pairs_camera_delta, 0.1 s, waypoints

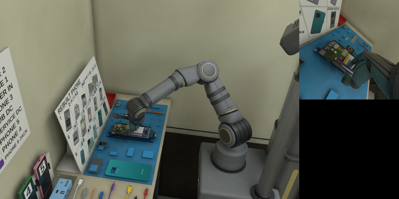R -74 148 1338, -18 87 45, 22 -41 88, 7, tips 15 26 90, 15 53 91, 6 37 62. Base. Camera 928, 3 -82 -57

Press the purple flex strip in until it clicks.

position x=+0 y=+0 z=+1 rotation rx=+0.3 ry=+0.0 rz=-0.2 grip=+1 thumb thumb_x=+0 thumb_y=+0 thumb_z=+0 index index_x=+0 index_y=+0 index_z=+0 middle middle_x=+0 middle_y=+0 middle_z=+0 | base forward=+0 left=+0 turn_left=+0.0
